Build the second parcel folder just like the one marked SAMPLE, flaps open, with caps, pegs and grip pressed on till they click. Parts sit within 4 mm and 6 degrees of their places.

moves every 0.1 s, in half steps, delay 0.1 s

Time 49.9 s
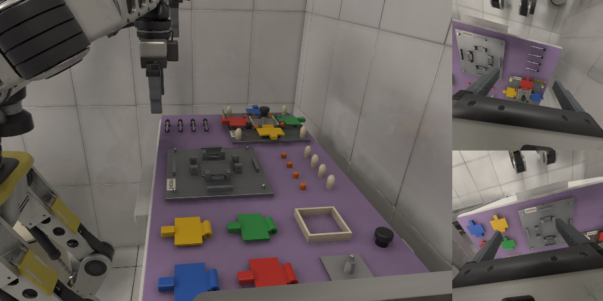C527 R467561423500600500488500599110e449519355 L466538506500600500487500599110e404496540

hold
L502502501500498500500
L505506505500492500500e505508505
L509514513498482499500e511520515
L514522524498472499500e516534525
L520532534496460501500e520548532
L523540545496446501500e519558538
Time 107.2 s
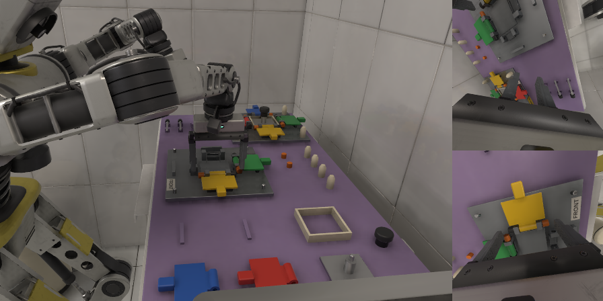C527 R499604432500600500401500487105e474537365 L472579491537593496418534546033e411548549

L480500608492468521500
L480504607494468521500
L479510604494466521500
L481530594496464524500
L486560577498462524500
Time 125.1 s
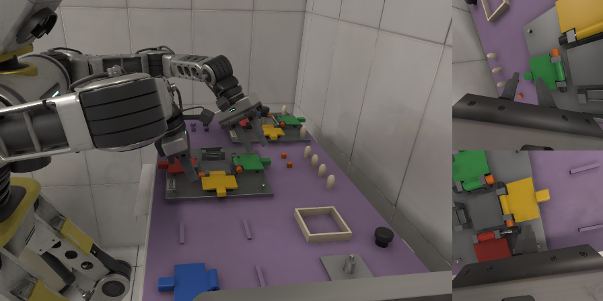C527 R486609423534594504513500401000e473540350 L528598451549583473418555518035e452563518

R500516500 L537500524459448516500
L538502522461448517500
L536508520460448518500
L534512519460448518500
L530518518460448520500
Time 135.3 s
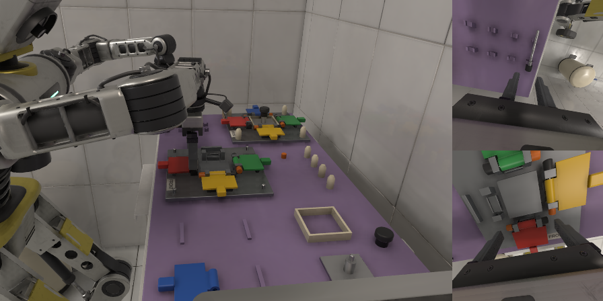C527 R483604445500600500513500401105e476544373 L454604529500600500401500487033e387561553

R500524500
R500526500
R500520500
hold
R500504500500500500467
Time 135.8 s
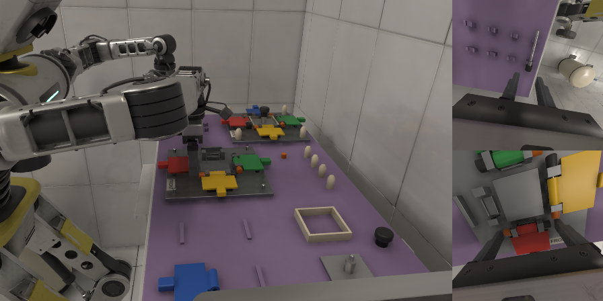C527 R483610445500600500513500401105e476547373 L454604529500600500401500487033e387561553

R500502500
hold
hold
R500504500
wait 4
R500504500499500502512
hold
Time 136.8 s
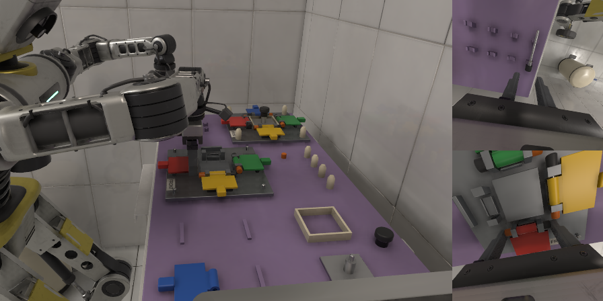C527 R483610445500600500513500401089e476547373 L454604529500600500401500487033e387561553

hold
hold
R500486500e497486497
R500464500e494474498
R501442490
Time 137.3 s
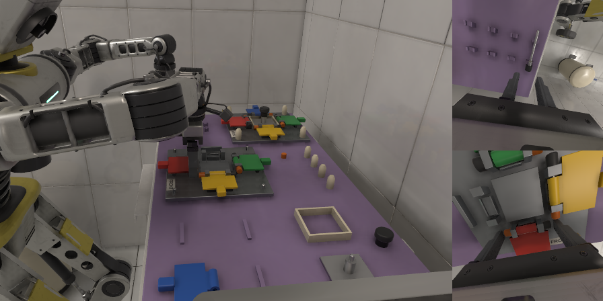C527 R483608445500600500513500401101e476545373 L454604529500600500401500487033e387561553

R503426472
R505430448
R508448423e489474425
R508470405e486484412
R510488397500500500500e482498402
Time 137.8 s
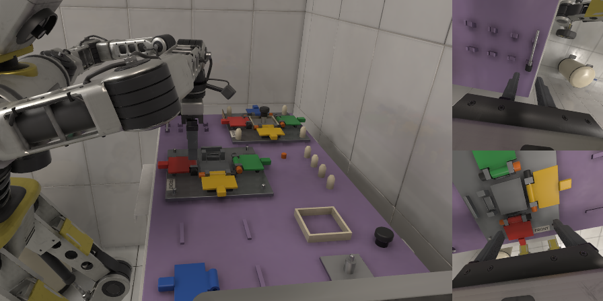C527 R484591428500600500513500401101e473537357 L454604529500600500401500487033e387561553

R511498395e478510403
R511500395e470510408
R510500397
R510500397
R511500395
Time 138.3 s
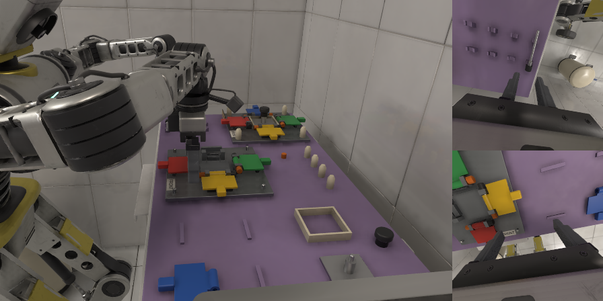C527 R487591402500600501513501401101e464541330 L454604529500600500401500487033e387561553

R511500395
R509500395e445514432
R511500395
R510506399
R509522401
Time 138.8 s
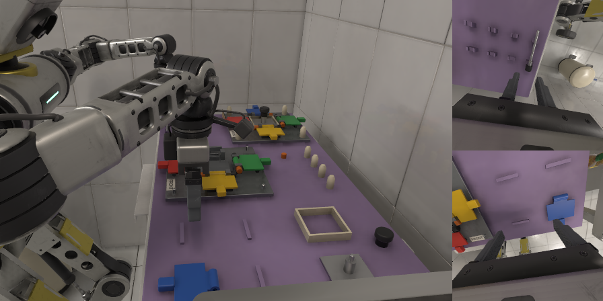C527 R490591373500600501513501401101e449547311 L454604529500600500401500487033e387561553

R508542415
R507560436
R505560458
R502546476
R501526490
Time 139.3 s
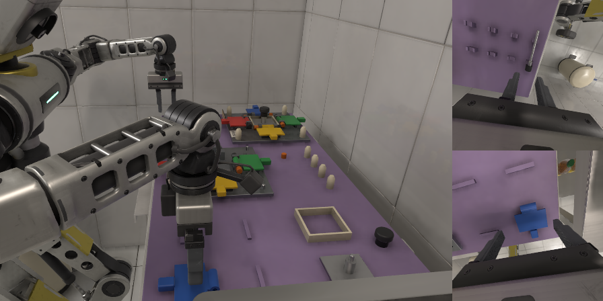C527 R491604354500600500513500401101e439554304 L454604529500600500401500487033e387561553

R501510496
hold
hold
hold
R501522502500500500493
R501542502
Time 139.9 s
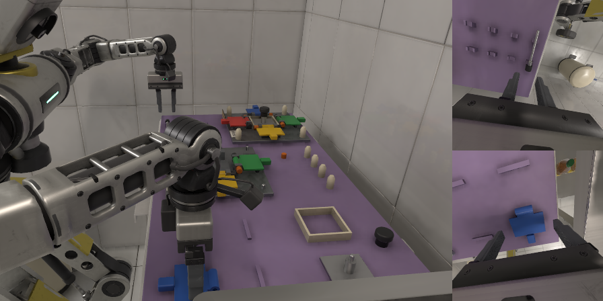C527 R491606354500600500513500401100e439555304 L454604529500600500401500487033e387561553

R500542500e500502500
R500530500
R500516500
R500506500500500500481
hold
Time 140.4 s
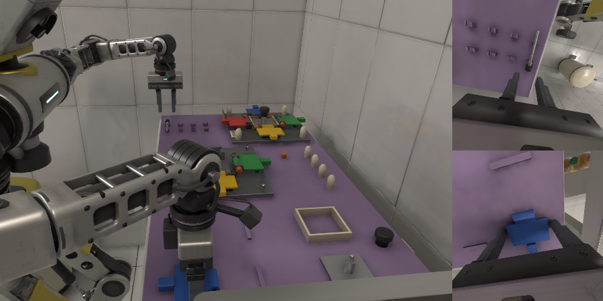C527 R491615354500600500513500401079e439556304 L454604529500600500401500487033e387561553

R500498500500502500494
hold
R500496500
R499478502
R500458508500502500500
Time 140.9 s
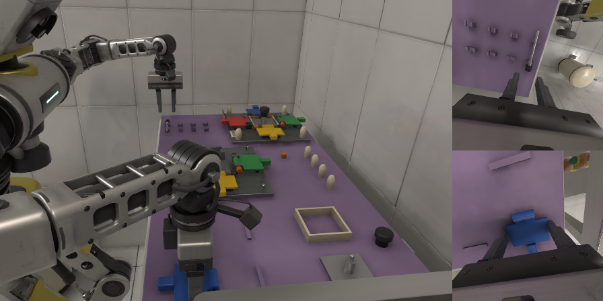C527 R491614354500600500512500401079e439555304 L454604529500600500401500487033e387561553

R501452535500514500500
R504460565500526500500
R504474588500536500500
R503488600500540500500e564476554
R501494606500540500500e566478563
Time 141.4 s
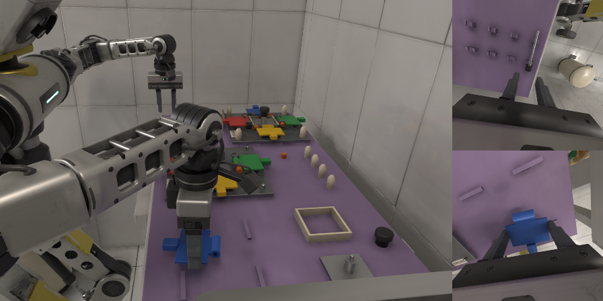C527 R492604369500600500490500400079e451550313 L454604529500600500401500487033e387561553

R504494604500542500500e563480568
R502496604500542500500e557480573
R502496604500542500500e554484578
R504496604502542501500e549486583
R504496604502542499500e542488585
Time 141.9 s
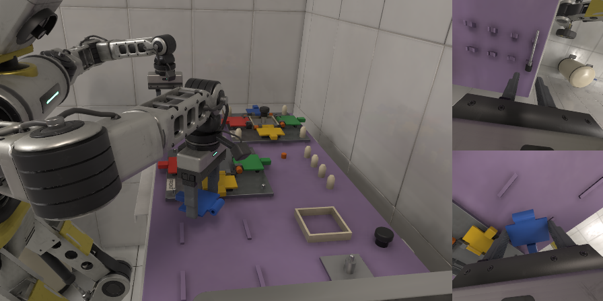C527 R493603402500600500449499414079e468545334 L454604529500600500401500487033e387561553

R502496604501540498500e536490590
R502496604500540500500e529488594
R504496604500542500500e522490597
R504496604501542498500e515494599
R502494604502540499500e509496600
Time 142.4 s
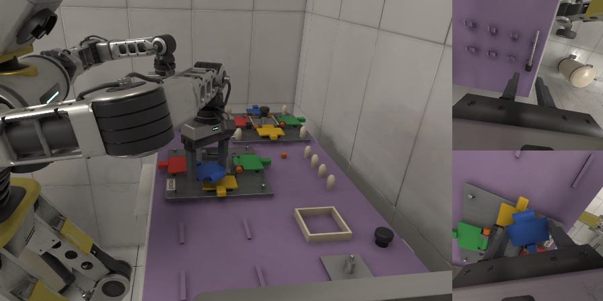C527 R494602431500600499420500440079e475543361 L454604529500600500401500487033e387561553

R502494604502540501500e501498599
R502496604502542501500e493498606
R504498604501542498500
R503496598501538498500
R502498585500534500500
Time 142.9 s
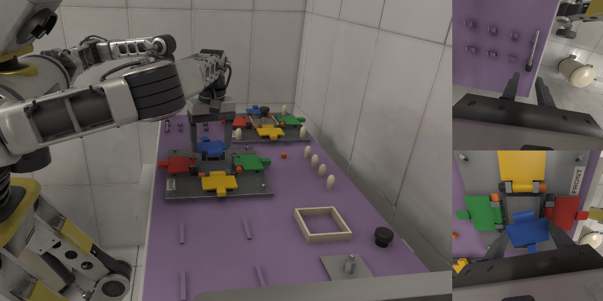C527 R494601459500600500403500475079e472543391 L454604529500600500401500487033e387561553

R503504559501524498500
R502510533501512498500
R503508513
R501504502
R501500498502500501500
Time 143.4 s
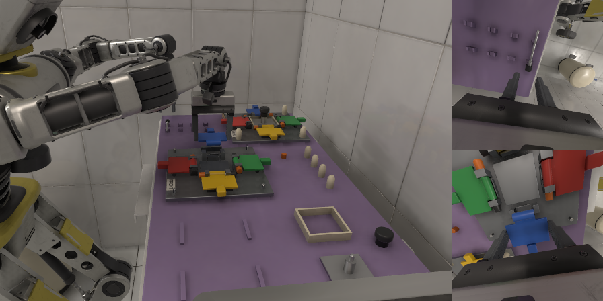C527 R495602468500600499401500487079e469546401 L454604529500600500401500487033e387561553

R501500498
R500500500500500500500
R500502500 L500504500500500500493
R500512500 L500522500
R498522499502500501500 L501540498
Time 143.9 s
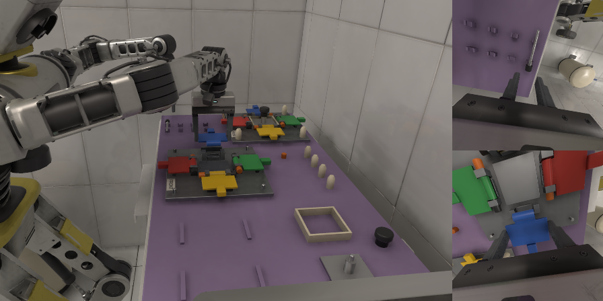C527 R495603468500600500401500487079e469547401 L454605529500600500401500487026e387561553

R498528499 L500540500
R501528498 L500530500502502501500
R502522499 L500516500
R500514500 L500506500499500502500
R500508500e498494499 L500500500
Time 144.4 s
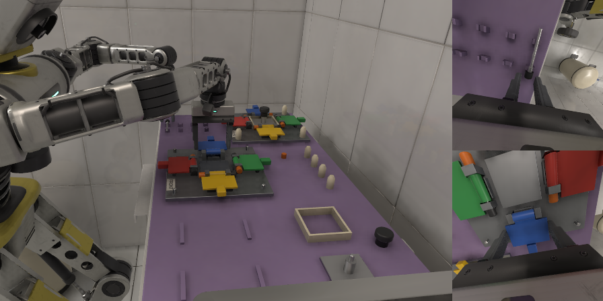C527 R495609468500600501401500487079e470550400 L454613528500600501401500488026e387562553

Re498494499
hold
L500498500501500498483
hold
L500500500500500500500
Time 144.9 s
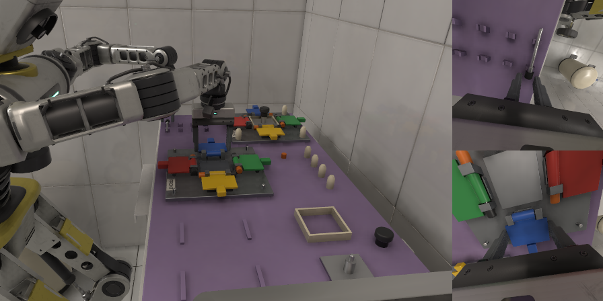C527 R495610468500600501401500487079e470549400 L454613528500600500401500488015e387562553

hold
hold
L498500499500500500490
hold
L500500500
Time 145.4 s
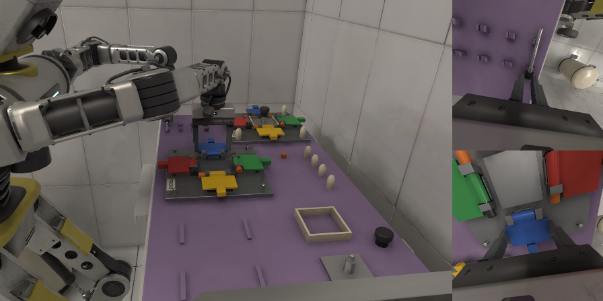C527 R495610468500600501401500487079e470549400 L454613528500600500401500488014e387562553

hold
R500500500500500500513 L500496500
L501478498
L502462492498496499500
L505464464492476500500
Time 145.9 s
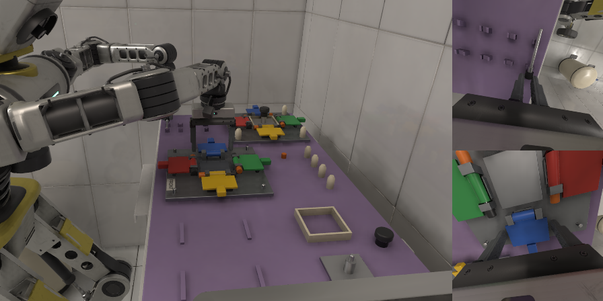C527 R495610468500600501401500487092e470549400 L454608528500600500401500486014e387562553

R500496500 L508474432487458501500
R499480496 L511488412483446502500e537512499
R500462484501500498500 L513496402481440503500e540512498
R505466450502500494500 L512498400480438505500
R508480415500500492460 L512498400480438507500
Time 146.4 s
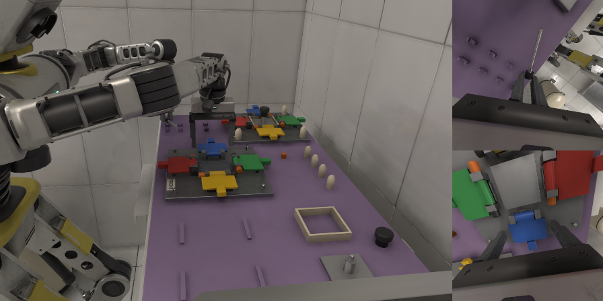C527 R495604460503600501401503487086e472545393 L457605502502598482423490436014e398566553

R508486399501500490460 L512498398479438509500
R506488396501500488460e510470389 L512498400479438511500
R506488396501500490460e501474393 L511498402479438515500
R506488396501500490460e494480397 L511498402479438517500
R509488395501500490484e486484395 L514498400478440519500
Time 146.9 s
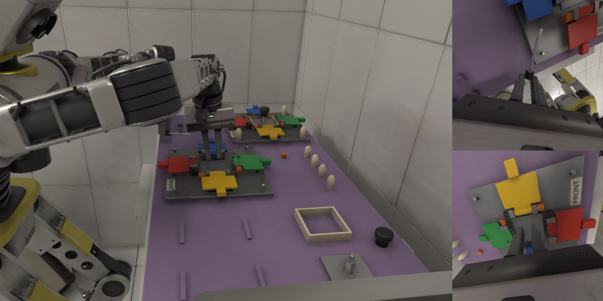C527 R497600434513599502402513488003e474538363 L460604476504594467467470410014e414573548

R507488394501500490500e479490397 L511498404478444519500
R506488396501500490500e472494402 L510502416481450518500
R506490396501500490500e464498402 L508508432483460516500
R506488396501500490500 L504520460489476510500
R508488397499500489500 L504530486497490505500
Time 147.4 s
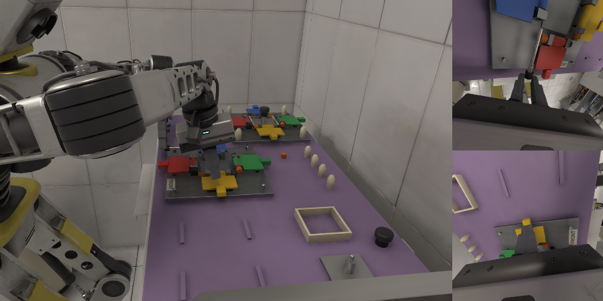C527 R499597405523597504404524488000e465537334 L462606456506589454510454412014e425579541

R507488403499500489500 L506522500
R506490413500500492500 L512508503
R504494437500500494500 L508502502501500498500
R504496462 L504500501
R503498482
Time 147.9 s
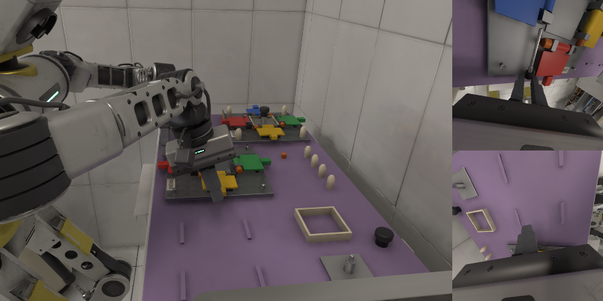C527 R500595384530595504406531488000e453541317 L464609456506588454511453412014e425580541

hold
L500500500
hold
hold
L508498502
L516498502498502501500
